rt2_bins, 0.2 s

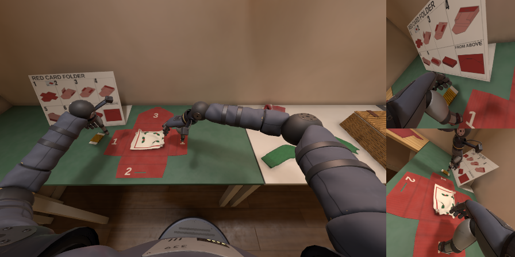R 515 123 75, -3 11 -99, 32 94 9, 75, tips 15 2 125, 21 92 126, 4 92 125, -13 92 122, -28 93 108. L 537 501 83, 4 -2 -100, -54 -84 -1, 75, tips 15 -2 125, 21 -92 125, 4 -91 125, -12 -92 121, -27 -93 108. Base. Camera 128 5 580, 66 4 -75, 6 -100 0

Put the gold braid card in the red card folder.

0 123 119 127 129 125 153 57 128 128 128 128 128 128 128 128 128 128 128 128 128 128 128 125 145 128 130 129 156 57 128 128 128 128 128 128 128 128 128 128 128 128 128 128 128 128 128 128
